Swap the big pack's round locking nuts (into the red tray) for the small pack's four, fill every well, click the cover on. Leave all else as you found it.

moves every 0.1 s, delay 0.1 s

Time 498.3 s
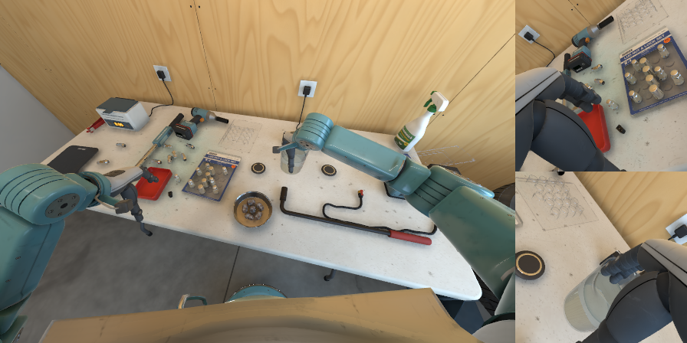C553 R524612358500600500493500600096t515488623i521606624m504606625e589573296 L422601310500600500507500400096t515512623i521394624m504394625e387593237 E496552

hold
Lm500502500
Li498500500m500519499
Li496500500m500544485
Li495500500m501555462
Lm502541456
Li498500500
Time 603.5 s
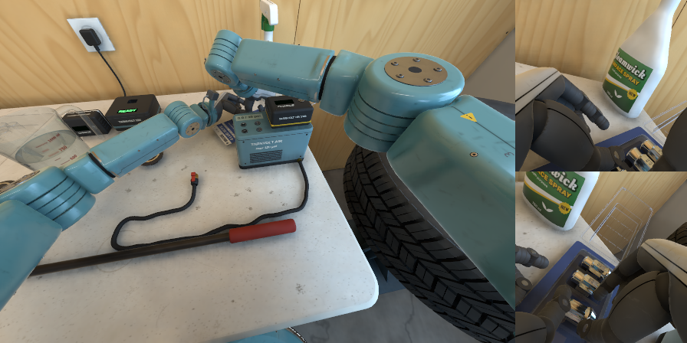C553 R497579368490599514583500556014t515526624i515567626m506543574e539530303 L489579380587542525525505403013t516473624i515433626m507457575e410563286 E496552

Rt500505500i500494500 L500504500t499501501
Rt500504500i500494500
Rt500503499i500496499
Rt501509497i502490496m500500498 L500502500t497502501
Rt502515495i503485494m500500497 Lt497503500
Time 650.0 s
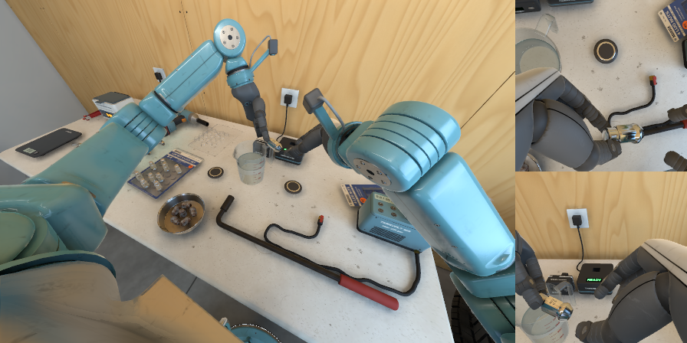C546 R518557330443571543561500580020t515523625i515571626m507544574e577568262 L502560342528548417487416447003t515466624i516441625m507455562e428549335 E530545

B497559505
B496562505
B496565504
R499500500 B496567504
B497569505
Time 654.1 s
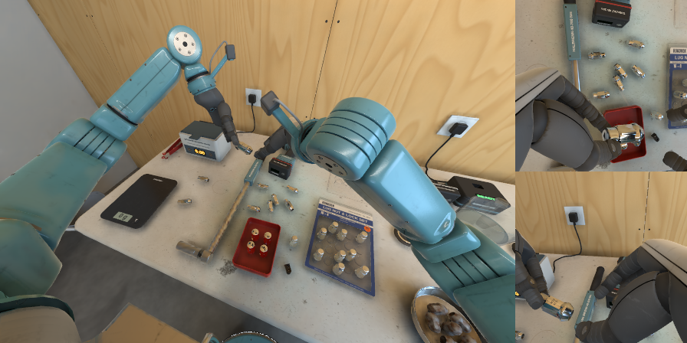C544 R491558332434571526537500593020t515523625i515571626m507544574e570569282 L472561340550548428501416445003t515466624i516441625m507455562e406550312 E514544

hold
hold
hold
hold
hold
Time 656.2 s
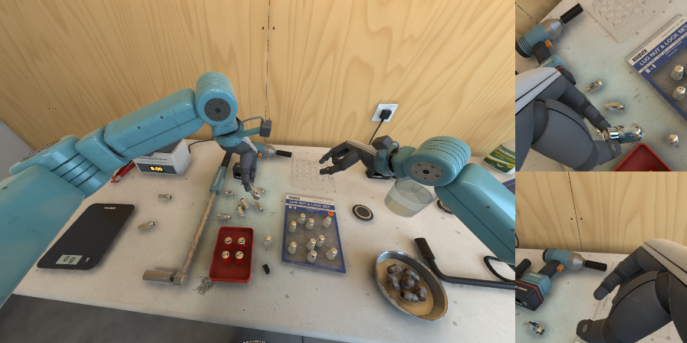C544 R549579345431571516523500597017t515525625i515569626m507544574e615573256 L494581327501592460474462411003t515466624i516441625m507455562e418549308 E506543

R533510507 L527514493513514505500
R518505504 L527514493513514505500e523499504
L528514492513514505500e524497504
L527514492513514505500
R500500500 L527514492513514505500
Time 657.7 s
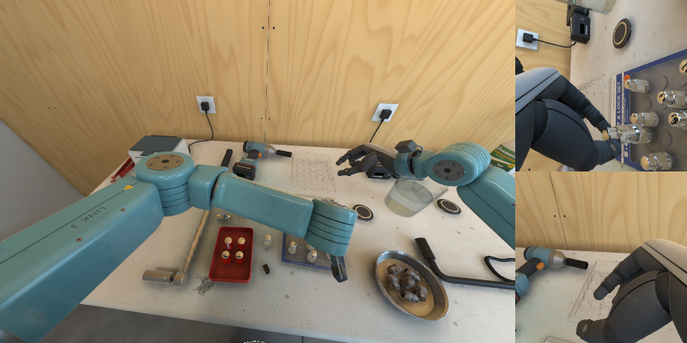C544 R558582346431571516523501597017t515525625i515569626m507544574e618571253 L536605317473586542417501444003t515466624i516441625m507455562e459558305 E506543

L510506496506506502500e507511494
Lt503485495i503515495
hold
hold
L499505501499500499500
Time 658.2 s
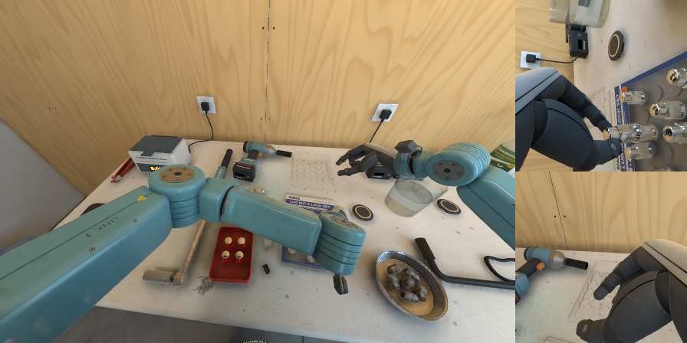C544 R558582347431571516523500597017t515525625i515569626m507544574e618571253 L539606317474584548414502449003t516466624i517441625m507455562e461561303 E506543

L499511501498500499500e497513497
L499519501e496522493
L499524501499499500500e496526491
L499523500e497526490
L500519500e497523490
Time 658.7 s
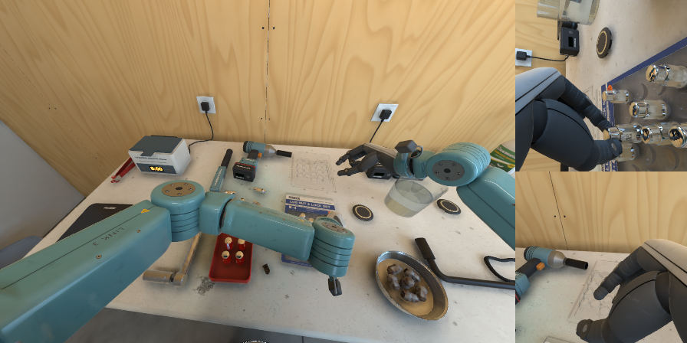C544 R558582346431571516523501597017t515525625i515569626m507544574e618571253 L538616317474585546415502448003t516466624i517441625m507455562e459571300 E506543

L500512500e497517491
L500507500e498511494
L500504500e499506497
hold
hold
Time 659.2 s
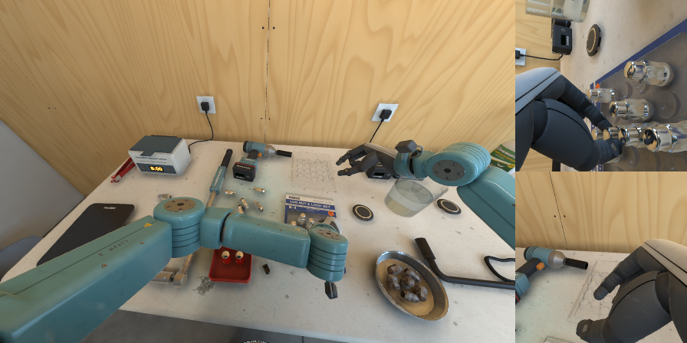C544 R558582346431571516523501597017t515525625i515569626m507544574e618571253 L538620317474585546415502448003t516466624i517441625m507455562e458577297 E506543

hold
L500499500
hold
hold
L500499499
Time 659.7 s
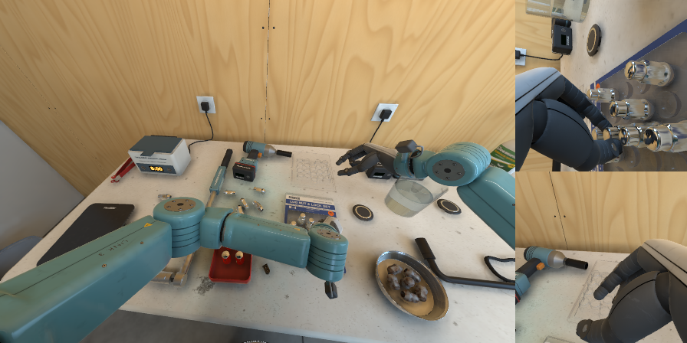C544 R558582346431571516523500597017t515525625i515569626m507544574e618571253 L538620317474585546415502448003t516466624i517441625m507455562e458577297 E506543

hold
hold
hold
L500500500t501492498i501508498
L500501500t501500500i500501500
Lt500501500i500499500
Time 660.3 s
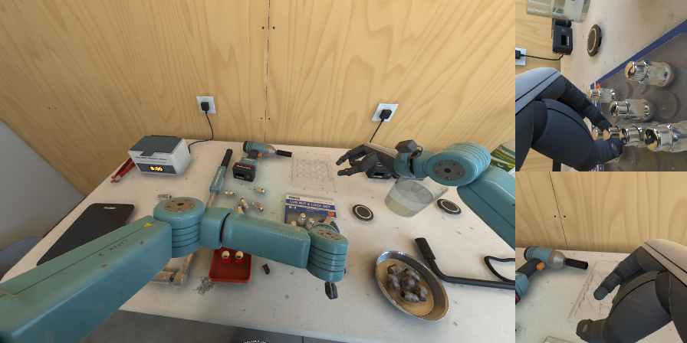C544 R558582346431571516523500597017t515525625i515569626m507544574e618571253 L538620317474585546415502448004t516466624i517440626m507455562e458577297 E506543

L500499500t500502500i500499500
L500495500t500502500i500498500
L498490500t500502500i500498500
L491485501499499499500t499504500i499495499m500501504
R498501499t500499500i500501500 L481483503499497498500t499501500i499498499m500501506
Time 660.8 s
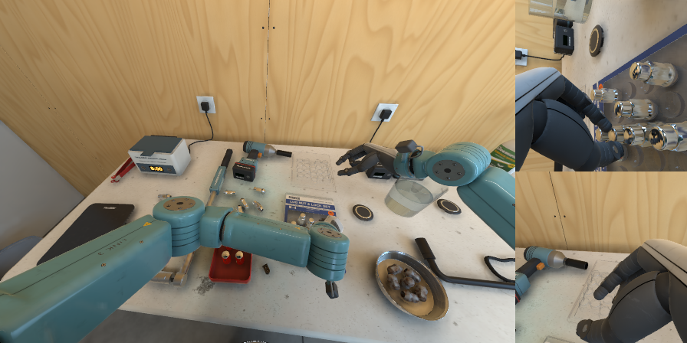C544 R558582346431571516523500597017t515525625i515569626m507544574e618571253 L537617317474585546415502448009t517469624i517437626m507455562e457576298 E506543

R492504495499500497500 L466485505498494496500t499505500i499494500
R484508489499499493500 L453488506497492494500m499500506
R472514482498499488500 L446490507497490494500t499504500m499500502e450501505
R462520475497498485500 L445492507497490494500m500500502e448499502
R457522472496498483500 L445492507497490494500m500500502e446499497
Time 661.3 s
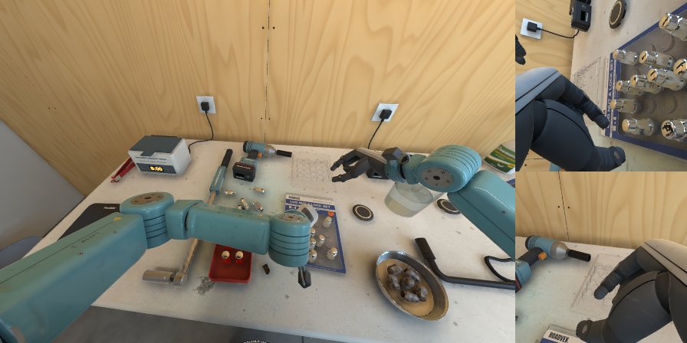C544 R550587340441579513522500598018t515524624i515570626m507544574e615574255 L516610320477589539423508437017t515475624i516431626m506456570e434576301 E506543

R456523471496498482500 L444492507496490494500i499500500e445498493
R456523471497498482500 L444491508496490494500m500500502e445495489
R457523471497498482500 L444491508497490494500m500500502e444493485
R457523471496498482500 L444492507497490494500e445490480
R456523471496498482500 L444492507497490494500m500500502e445486475
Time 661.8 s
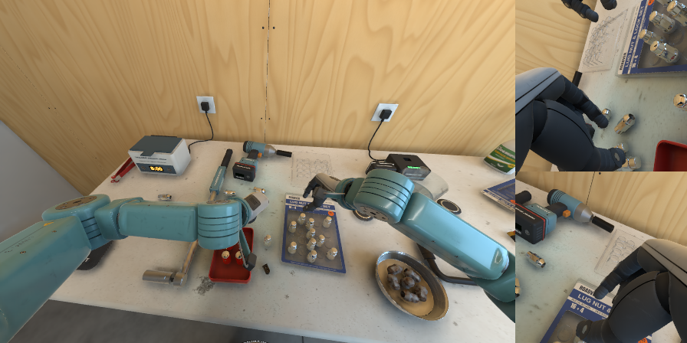C544 R527600324469595507518499598018t515524625i515570626m507544574e598581269 L486605323482594530437512424017t515475624i515430626m506456573e403573294 E506543

R457523472496498482500 L445491507496490494500e447482471
R459522473497498483500 L445491507496491494500e449478467
R468518478497499487500 L445491507497491494500e451474463
R478512485498499491500 L444492507497490494500e455470459
R489506493499499495500 L444491507497490493500
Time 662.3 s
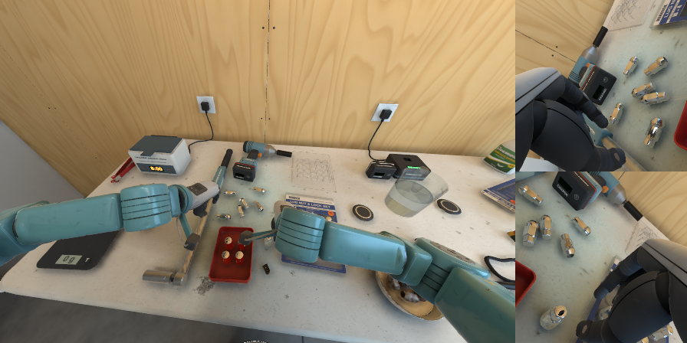C544 R508611311497600501516500599018t515524625i515570626m507544574e574586279 L456601326489597521453514413017t515475624i515430626m506456574e376560275 E506543

L444491507497490493500
R500500500 L444492507497490494500
L445491507496490494500
L444491507496490493500
L444491507497491493500
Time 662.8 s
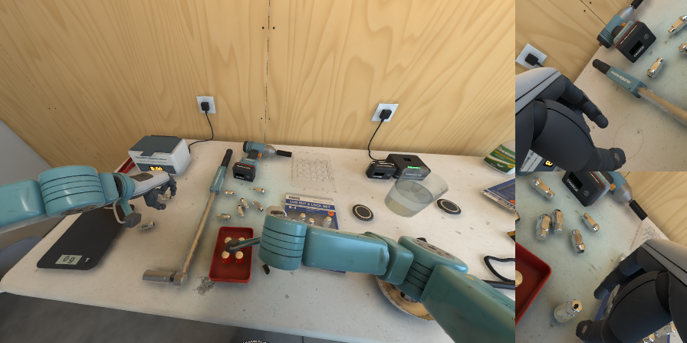C544 R507612310500600500515500599018t515524625i515570626m507544574e573586279 L429597329497599515469513406017t515475624i515430626m506456574e364545256 E506543

L444491508497491494500
L444492507497490494500
L444492507497490494500
L444492507497490494500e500490486
L444492507497490493500e500496490
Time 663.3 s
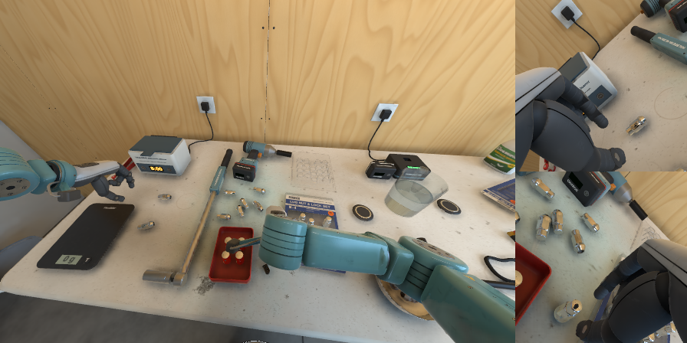C544 R507612310500600500515500599018t515524625i515570626m507544574e573586279 L396591333508599509490510401017t515475624i515430626m506456574e362531239 E506543

R500500500 L444492506497491493500
L444492506497491494500
L445491507497490494500
L446491507497490494500
L449493506497491494500
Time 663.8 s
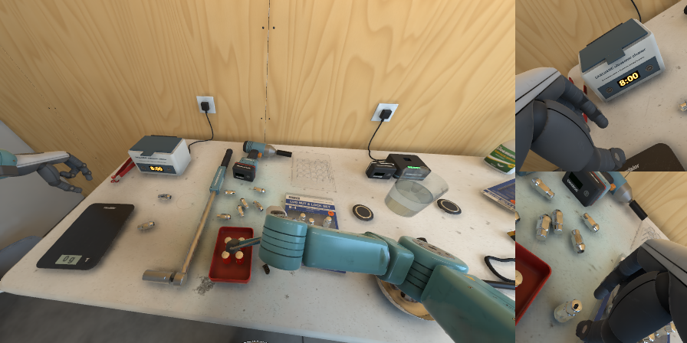C544 R507612309500600500515500599018t515524625i515570626m507544574e573586279 L366586337520598506509504400017t515475624i515430626m506456574e361532239 E506543

L459495504497493495500
L472496503498495497500
L486498502
hold
hold
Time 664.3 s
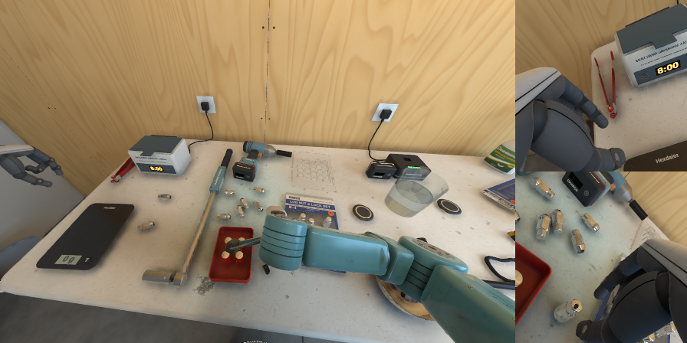C544 R507612309500600500515500599018t515524625i515570626m507544574e573586279 L351584338526596504518500402017t515475624i515430626m506456574e362535244 E506543

hold
hold
hold
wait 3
R497505502
R495510505500501500500
